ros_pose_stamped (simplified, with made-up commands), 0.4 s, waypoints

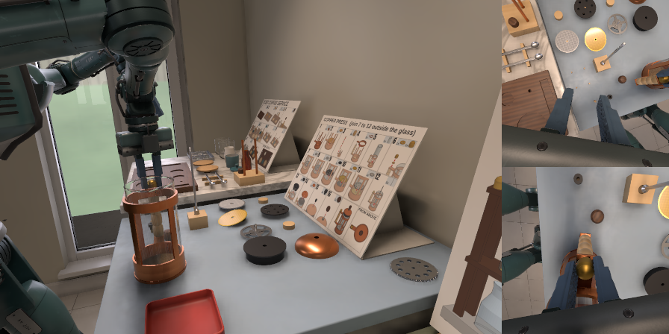R 339 61 169, 1 0 -100, 95 30 1, 22. L 367 283 312, 37 -21 -91, -50 -86 -1, 32. Base. Camera 367 -678 367, 26 93 -24, 96 -29 -6
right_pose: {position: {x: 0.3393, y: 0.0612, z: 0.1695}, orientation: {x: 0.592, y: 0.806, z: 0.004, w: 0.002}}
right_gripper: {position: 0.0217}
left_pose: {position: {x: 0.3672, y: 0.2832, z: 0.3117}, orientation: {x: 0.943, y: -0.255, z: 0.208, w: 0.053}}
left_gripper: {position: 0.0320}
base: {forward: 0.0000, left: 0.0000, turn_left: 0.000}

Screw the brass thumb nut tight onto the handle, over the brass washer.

right_pose: {position: {x: 0.3398, y: 0.0604, z: 0.1695}, orientation: {x: 0.899, y: 0.439, z: 0.003, w: 0.003}}
right_gripper: {position: 0.0123}
left_pose: {position: {x: 0.3671, y: 0.2831, z: 0.3116}, orientation: {x: 0.943, y: -0.255, z: 0.208, w: 0.053}}
base: {forward: 0.0001, left: 0.0001, turn_left: 0.000}
